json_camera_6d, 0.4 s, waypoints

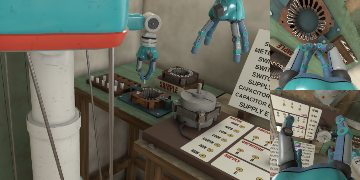R 218 -105 806, -6 92 40, -28 -40 87, 126, tips 0 -73 123, 72 0 123, 0 72 123, -72 0 123. L 38 -53 1256, -10 94 34, -65 19 -73, 10, tips 0 12 123, 8 0 123, 0 -12 123, -10 0 123. Base. Camera 534, 6 -92 -40
{"right": {"position": [0.218, -0.105, 0.806], "rotation": [-0.958, 0.059, -0.281, -0.281, -0.397, 0.874], "gripper": 0.126, "thumb": [0.000, -0.073, 0.123], "index": [0.072, 0.000, 0.123], "middle": [0.000, 0.072, 0.123], "ring": [-0.072, 0.000, 0.123]}, "left": {"position": [0.038, -0.053, 1.256], "rotation": [0.752, 0.290, -0.592, -0.652, 0.194, -0.733], "gripper": 0.010, "thumb": [0.000, 0.012, 0.123], "index": [0.008, 0.000, 0.123], "middle": [0.000, -0.012, 0.123], "ring": [-0.010, 0.000, 0.123]}, "base": [0.000, 0.000, 0.000]}

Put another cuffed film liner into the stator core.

{"right": {"position": [0.218, -0.104, 0.805], "rotation": [-0.957, 0.061, -0.282, -0.282, -0.398, 0.873], "gripper": 0.126, "thumb": [0.000, -0.073, 0.123], "index": [0.072, 0.000, 0.123], "middle": [0.000, 0.072, 0.123], "ring": [-0.072, 0.000, 0.123]}, "left": {"position": [0.102, -0.031, 1.216], "rotation": [0.330, 0.383, -0.863, -0.929, -0.032, -0.369], "gripper": 0.000, "thumb": [0.000, 0.009, 0.121], "index": [0.003, 0.000, 0.120], "middle": [0.000, -0.006, 0.120], "ring": [-0.003, 0.000, 0.120]}, "base": [0.000, 0.000, 0.000]}
